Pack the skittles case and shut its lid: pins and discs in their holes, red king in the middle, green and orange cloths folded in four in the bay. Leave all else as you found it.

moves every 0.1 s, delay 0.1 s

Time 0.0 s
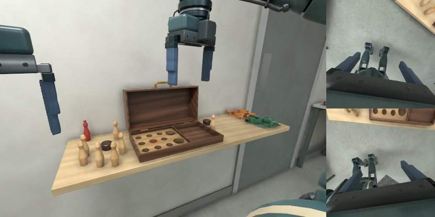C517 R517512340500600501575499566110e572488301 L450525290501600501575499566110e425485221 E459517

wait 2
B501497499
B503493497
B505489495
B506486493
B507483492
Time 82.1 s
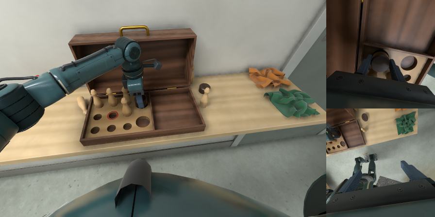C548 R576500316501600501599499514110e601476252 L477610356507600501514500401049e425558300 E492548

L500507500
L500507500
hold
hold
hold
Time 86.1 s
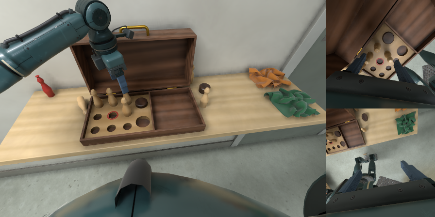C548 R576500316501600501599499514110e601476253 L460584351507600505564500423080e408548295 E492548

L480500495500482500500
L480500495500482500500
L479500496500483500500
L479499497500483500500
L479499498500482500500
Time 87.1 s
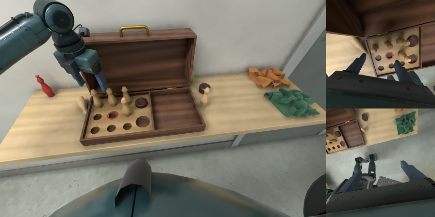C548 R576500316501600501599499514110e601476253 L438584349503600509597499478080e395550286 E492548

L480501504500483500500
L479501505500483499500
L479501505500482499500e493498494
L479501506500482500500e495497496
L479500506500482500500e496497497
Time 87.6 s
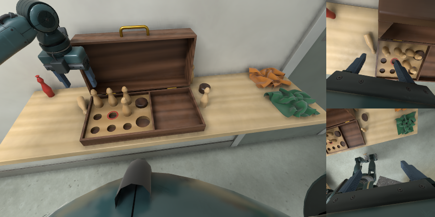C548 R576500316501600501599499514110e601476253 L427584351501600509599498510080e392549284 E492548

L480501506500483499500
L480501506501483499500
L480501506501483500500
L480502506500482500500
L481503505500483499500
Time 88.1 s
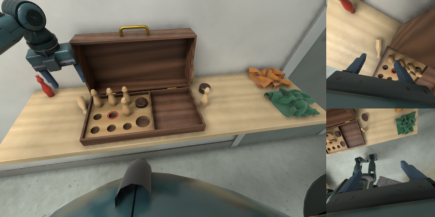C548 R576500316501600501599499514110e601476253 L416585354499600510591497541080e390549282 E492548

L484508504500486499500
L488514503500491500500
L494521502500495500500
L498526501
L500529500
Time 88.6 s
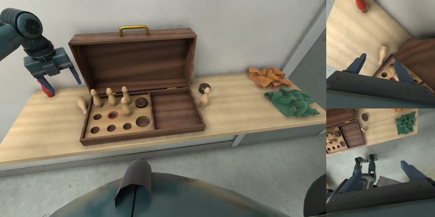C548 R576500316501600501599499514110e601476253 L411593356498600509584496555080e389553281 E492548

L500528500
L501523500
L501517500
L500509500
L500503500
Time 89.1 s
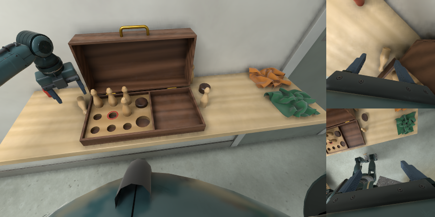C548 R576500316501600501599499514110e601476253 L411604356498600509584496554080e390557280 E492548

hold
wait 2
L500504500
L499510499e499500499
L499516498
L499518498
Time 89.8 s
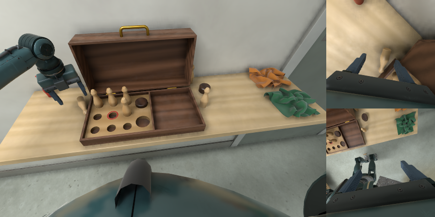C548 R576500316501600501599499514110e601476252 L411607355498600509584496554080e390558279 E492548

L500517499
L500514499
L500511500
L500511500
L500509500
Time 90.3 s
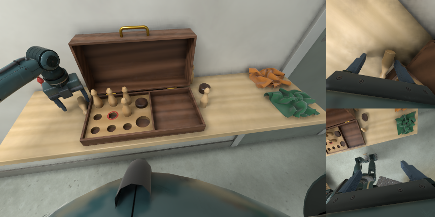C548 R576500316501600501599499514110e601476252 L411615355498600510584496554080e390561279 E492548

L500507500
hold
hold
hold
L500500500500500500497
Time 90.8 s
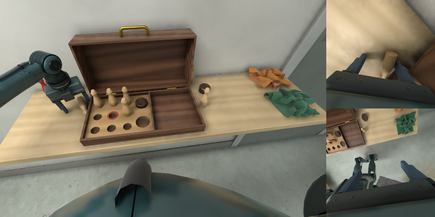C548 R576500316501600501599499514110e601476252 L411617355498600509584496554080e390562279 E492548

hold
L500500500500500500497
hold
L500500500500500500497
hold
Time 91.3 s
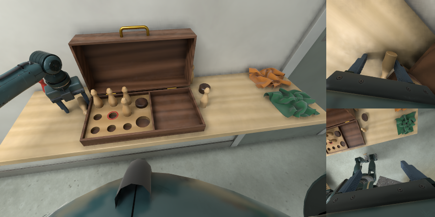C548 R576500316501600501599499514110e601476252 L411617355498600510584496554071e390562279 E492548

L500500500500500500497
hold
L500500500500500500497
hold
L500500500500500500497
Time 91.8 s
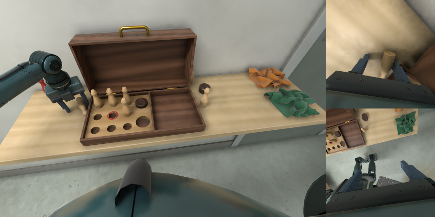C548 R576500316501600501599499514110e601476252 L411617355498600510584496554065e390562279 E492548

hold
L500500500500500500497
hold
L500500500500500500497
hold
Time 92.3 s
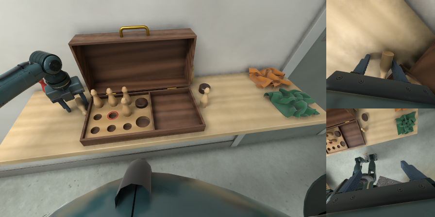C548 R576500316501600501599499514110e601476252 L411617355498600510584496554056e390562279 E492548

L500500500500500500497
hold
L500500500500500500497
hold
L500500500500500500497
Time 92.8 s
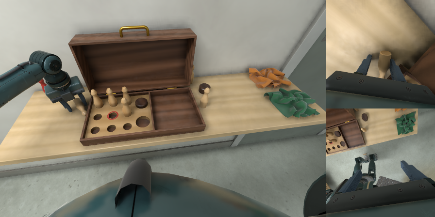C548 R576500316501600501599499514110e601476252 L411617355498600510584496554050e390562279 E492548

hold
L500500500500500500497
hold
L500500500500500500497
hold
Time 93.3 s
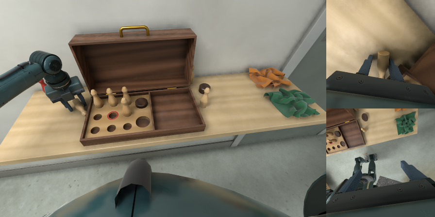C548 R576500316501600501599499514110e601476252 L411617355498600510584496554041e390562279 E492548

L500500500500500500497
hold
L500500500500500500497
hold
L500500500500500500497
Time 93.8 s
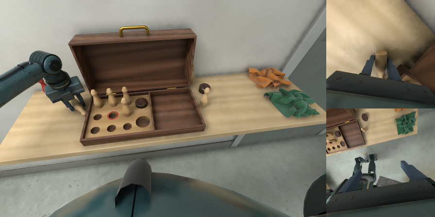C548 R576500316501600501599499514110e601476252 L411617355498600510584496554035e390562279 E492548

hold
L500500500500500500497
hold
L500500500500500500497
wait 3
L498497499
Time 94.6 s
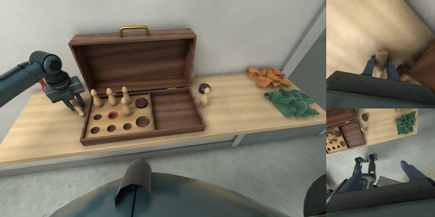C548 R576500316501600501599499514110e601476252 L411617355498600510584496554030e390562279 E492548

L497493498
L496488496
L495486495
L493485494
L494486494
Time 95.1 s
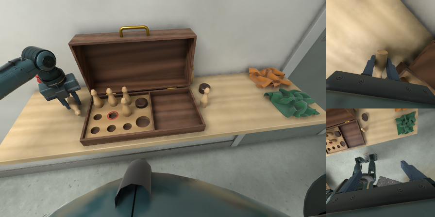C548 R576500316501600501599499514110e601476252 L408611353498600510584496554031e388560276 E492548

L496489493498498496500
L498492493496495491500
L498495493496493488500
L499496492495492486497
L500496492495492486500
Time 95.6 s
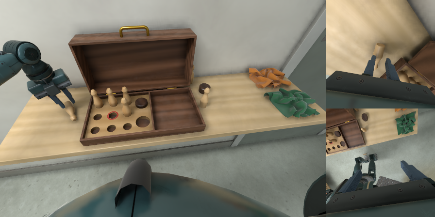C548 R576500316501600501599499514110e601476252 L407607349513599505577487562025e385559274 E492548

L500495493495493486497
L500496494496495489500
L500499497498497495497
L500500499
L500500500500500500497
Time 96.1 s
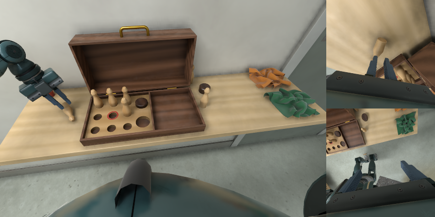C548 R576500316501600501599499514110e601476252 L407606347528596501569479569019e384560272 E492548

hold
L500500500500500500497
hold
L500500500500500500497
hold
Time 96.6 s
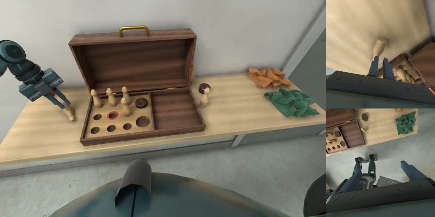C548 R576500316501600501599499514110e601476252 L407606347528596501570479569010e384560272 E492548

L500500500500500500497
hold
L500500500500500500540
L499500500501500502540
L499501500503500505540
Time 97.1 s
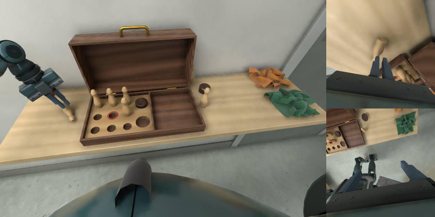C548 R576500316501600501599499514110e601476252 L407606347527596502570479569018e384560272 E492548

L499502500506500508534
L499502501508500511500
L498501501509501512500
L498501501509501513500
L498502501508500513500
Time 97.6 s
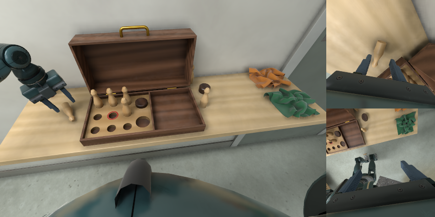C548 R576500316501600501599499514110e601476252 L406606347508599515574484565052e381560268 E492548

L498502501508500512500
L498501501509500512500
L498500500509501513500
L498500501508501513500
L498500501508500512500
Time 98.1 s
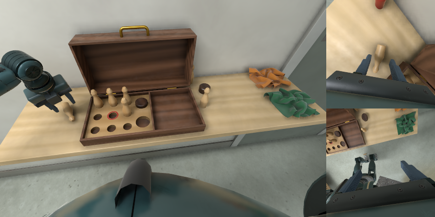C548 R576500316501600501599499514110e601476253 L405607347485594530577492563052e379560265 E492548

L498500501509500512500
L498500500509500513500
L499500500507500511500
L500500501505500508500
L500500501503501504500
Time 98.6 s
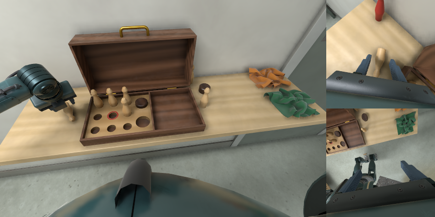C548 R576500316501600501599499514110e601476252 L404607348467585542578500563052e379561264 E492548

L500500500
L499500499500500500500
L500500500
hold
L500502501
L499505501
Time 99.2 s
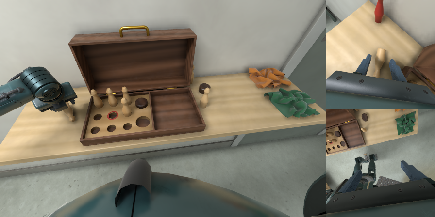C548 R576500316501600501599499514110e601476252 L404607348466584543578500562052e379562264 E492548

L498509501
L498511502
L498512502
L498512503
L497512503
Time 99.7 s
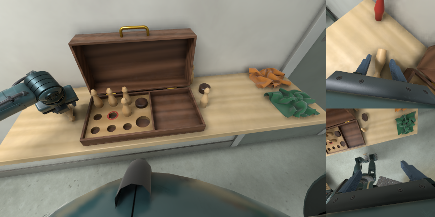C548 R576500316501600501599499514110e601476252 L403612349466584543578500562052e380564264 E492548

L497513502e501501501
L498511502
L498507502
L499504501
hold
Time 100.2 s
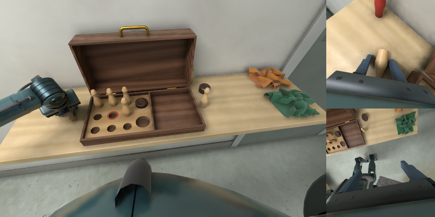C548 R576500316501600501599499514110e601476253 L402616350466584543578500562052e380564265 E492548

L499504501500500500493
hold
hold
L499504501500500500493
hold
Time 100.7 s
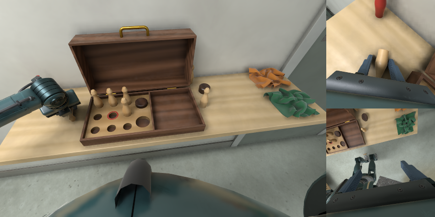C548 R576500316501600501599499514110e601476253 L402616350465584543578500562041e380564265 E492548

L500504501500500499493
hold
L501504501500501500493
hold
L501504501500500499493
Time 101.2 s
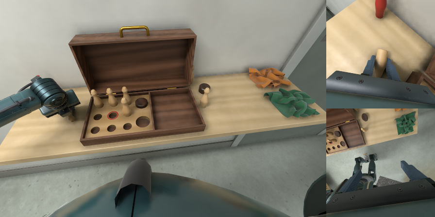C548 R576500316501600501599499514110e601476253 L402616350465583543578500562030e380564265 E492548

hold
hold
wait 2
L501501501
L501498501
L501495501
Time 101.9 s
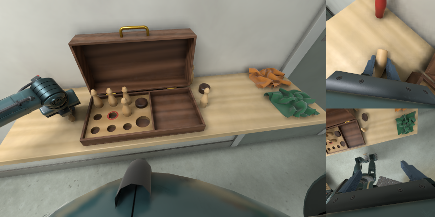C548 R576500316501600501599499514110e601476252 L402616350466584543578500563029e380564264 E492548

L500493500
hold
L500498500
L500499500
hold
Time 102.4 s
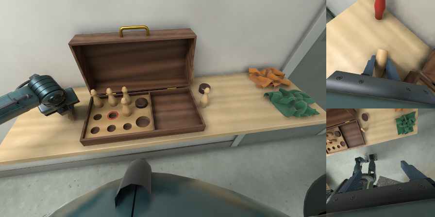C548 R576500316501600501599499514110e601476252 L402614350466584543578500562029e380564264 E492548

hold
L498497499
L497493497
L497489495
L496487494
L496487495499499499500
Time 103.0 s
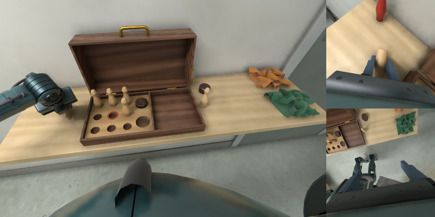C548 R576500316501600501599499514110e601476252 L401611348466584543578500562029e379562263 E492548

L497489494498498496500
L499493495498496492500
L500496496497494488500
L501498496496492487500
L501498497496492487500
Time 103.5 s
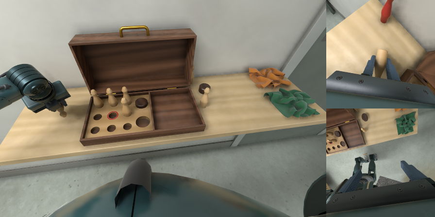C548 R576500316501600501599499514110e601476252 L400607346475589537573492568029e377560261 E492548

L501499497497492487500
L501498496497492486500
L502498496496492486500
L502498496496492486500
L502498497496493487500e498497497
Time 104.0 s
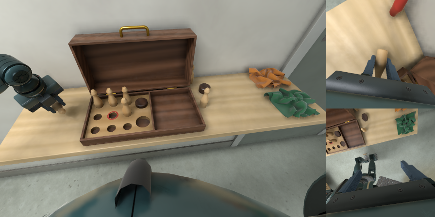C548 R576500316501600501599499514110e601476252 L401606344493595529558480579029e376560259 E492548

L502497497497493487500
L503497497497492487500
L504498497496492486500
L504497497496492486500
L504497497496492487500
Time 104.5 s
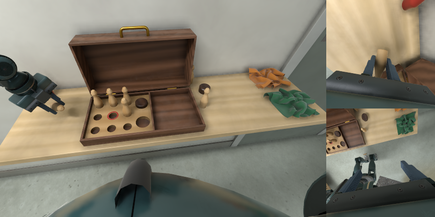C548 R576500316501600501599499514110e601476252 L403604342513596524541473587029e376560258 E492548

L505497497497492487500
L506497497497493486500
L507497497497493486500
L507498498496493487500
L508497498496492487500
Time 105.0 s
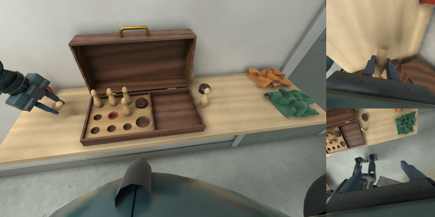C548 R576500316501600501599499514110e601476252 L406603341533592521521470593029e375561256 E492548

L509497498496492486500
L508497498497492486500
L507497498497493487500
L508496498496492487500
L508496498496492486500
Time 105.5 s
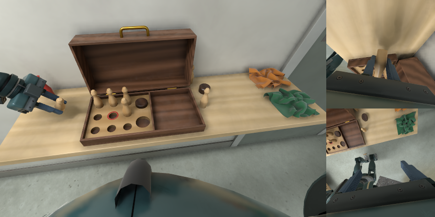C548 R576500316501600501599499514110e601476252 L410601340552583522501474596029e375563254 E492548

L508497498496492486500
L507496499497493487500e498501494
L507496499497493487500
L507496499497492486500
L508497499496492486500
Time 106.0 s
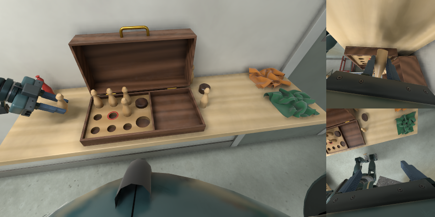C548 R576500316501600501599499514110e601476252 L414599339567569526482482597029e374565250 E492548

L507496499496492486500
L507496500496492487500
L507497500497493487500
L509497499497493488500
L512497499497494489500
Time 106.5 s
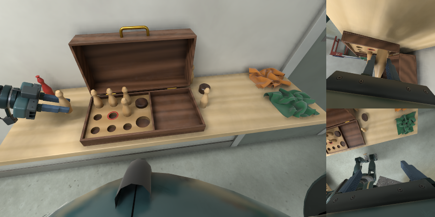C548 R576500316501600501599499514110e601476252 L418598339579553532465495594029e374568246 E492548

L518497499498497493500
L525499500500499497500
L528500501
L529501501
L528501501
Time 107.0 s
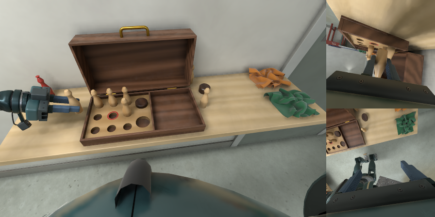C548 R576500316501600501599499514110e601476252 L429597339581547535461499592029e375571246 E492548

L526501501
L518505500
L508509500
L503510500
L500508500
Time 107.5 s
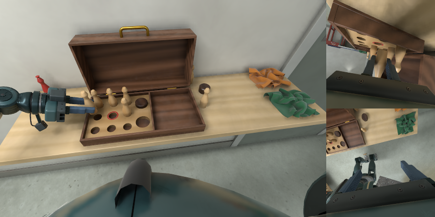C548 R576500316501600501599499514110e601476252 L439600340581547535461499592029e377573248 E492548

hold
hold
L500500500
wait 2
L502504500
L504507500
